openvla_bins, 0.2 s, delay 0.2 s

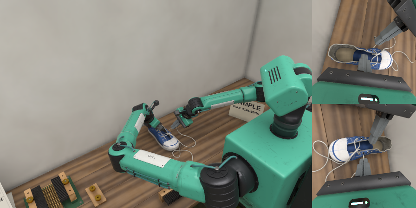R 102 132 1472, -53 59 61, -52 -79 32, 1. L 23 134 1468, 49 47 74, 57 47 -68, 0. Base. Camera 1073, -3 -81 -59

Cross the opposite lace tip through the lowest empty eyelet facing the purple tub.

126 130 132 115 119 132 0 128 128 128 128 128 128 0 128 128 128
